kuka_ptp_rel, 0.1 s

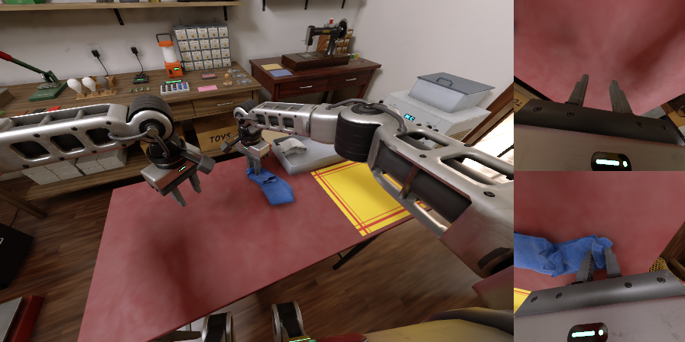R joints 81 4 -99 48 -89 83 -85, 540 -56 15, -9 -7 -99, 77 63 -11, 20. L joints 85 40 -89 113 -94 89 -58, 391 126 102, -1 0 -100, -75 66 0, 39. Torso joints 382. Base. Camera 119 -10 455, 68 -9 -73, -13 -99 0

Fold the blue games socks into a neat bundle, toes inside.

R: PTP_REL {A1 -0.05, A2 -0.46, A3 -0.18, A4 -0.83, A5 0.20, A6 0.95, A7 -0.15}
R: GRIP(9.9)
L: PTP_REL {A1 -0.01, A2 0.00, A3 0.00, A4 -0.05, A5 0.00, A6 -0.01, A7 -0.04}
